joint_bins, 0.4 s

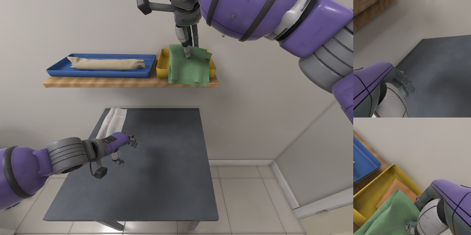R joints 124 16 -75 83 52 -98 55, 615 -36 400, 9 -21 -97, 100 0 10, 0, tips 15 43 122, 21 57 125, 4 57 124, -13 52 122. L joints 58 69 -61 125 30 -43 44, 446 191 88, 12 -6 -99, -90 42 -14, 59, tips 15 -10 124, 21 -84 125, 4 -84 125, -13 -85 122. Torso joints 435. Base. Head 0 45. Camera 166 0 561, 71 0 -70, 0 -100 0

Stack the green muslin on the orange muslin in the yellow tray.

127 117 128 95 131 138 110 0 128 128 128 128 128 128 128 128 128 128 128 128 128 128 128 128 128 128 128 159 128 128 128 128 128 128 128 128 128 128 128 128 128 128 128 128 128 128
